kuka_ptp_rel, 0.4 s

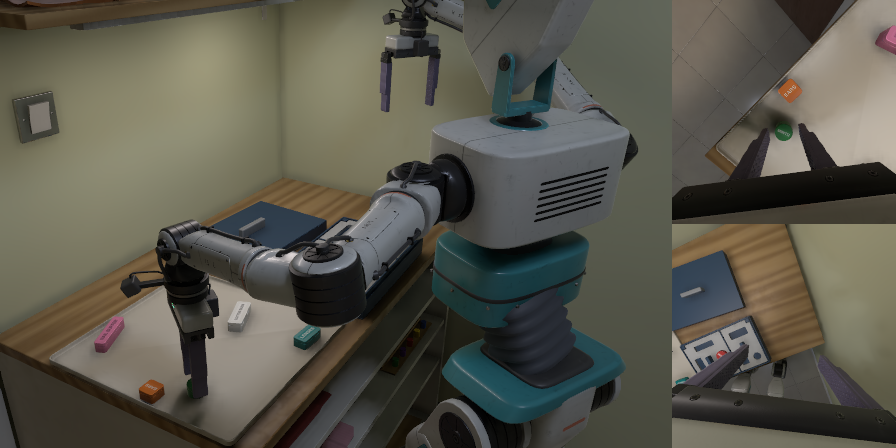R joints 120 13 -94 51 -68 110 -139, 540 -119 1147, 0 0 -100, 0 -100 0, 128. L joints 90 126 -99 113 86 -81 -109, 166 592 836, 0 0 -100, 99 -10 0, 54. Torso joints 320. Base. Camera -666 833 1523, 77 -48 -42, -52 -85 2

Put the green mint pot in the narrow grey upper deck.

L: PTP_REL {A1 -0.13, A2 -0.22, A3 -1.14, A4 -0.22, A5 -0.38, A6 1.19, A7 0.06}
